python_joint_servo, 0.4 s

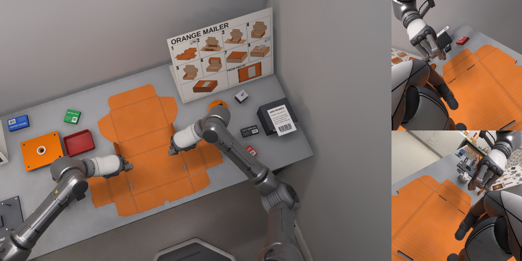R joints 25 30 -16 104 78 -87 -51, 569 -160 870, 1 18 -98, 0 98 18, 11, tips 16 31 122, 18 70 124, 7 47 80, -11 44 71. L joints 43 45 -52 106 87 -54 -38, 569 70 870, 1 -18 -98, 0 98 -18, 11, tips 16 -31 123, 18 -70 124, 7 -47 80, -11 -44 71. Torso joints 770. Base. Camera 241 -100 2099, 30 -11 -95, -34 -94 0
right.servo_j([0.430, 0.529, -0.281, 1.819, 1.367, -1.512, -0.891])
right.gripper.move(0.011)
right.move_thumb(0.016, 0.031, 0.122)
right.move_index(0.018, 0.070, 0.124)
right.move_middle(0.007, 0.047, 0.080)
right.move_ring(-0.011, 0.044, 0.071)
left.servo_j([0.747, 0.777, -0.911, 1.850, 1.526, -0.945, -0.669])
left.gripper.move(0.011)
left.move_thumb(0.016, -0.031, 0.123)
left.move_index(0.018, -0.070, 0.124)
left.move_middle(0.007, -0.047, 0.080)
left.move_ring(-0.011, -0.044, 0.071)
torso.move(0.770)
base.move(0.000, 0.000, 0.000)

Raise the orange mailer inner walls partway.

right.servo_j([0.272, 0.659, -0.165, 1.889, 1.487, -1.547, -0.998])
right.gripper.move(0.009)
right.move_thumb(0.017, 0.032, 0.122)
right.move_index(0.018, 0.069, 0.123)
right.move_ring(-0.011, 0.044, 0.070)
left.servo_j([0.595, 0.968, -0.844, 1.973, 1.630, -0.934, -0.802])
left.gripper.move(0.009)
left.move_thumb(0.016, -0.033, 0.122)
left.move_index(0.018, -0.068, 0.123)
